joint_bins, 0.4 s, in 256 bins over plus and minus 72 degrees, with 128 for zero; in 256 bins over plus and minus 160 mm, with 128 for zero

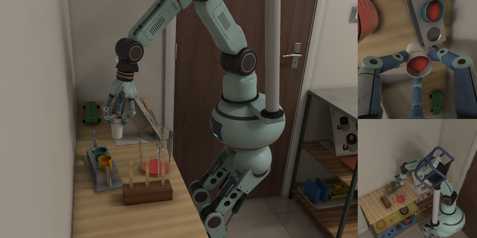R joints -22 25 99 -8 38 66, 503 203 166, 20 5 -98, 78 -62 13, 38, tips 0 -25 146, 24 14 146, -24 14 146. Torso joints 269. Base. Camera 576 1390 697, -22 -89 -41, -97 23 3

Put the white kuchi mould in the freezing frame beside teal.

130 145 104 128 135 132 42 128 128 128 128 128 128 128 128 128 128 128 128 128
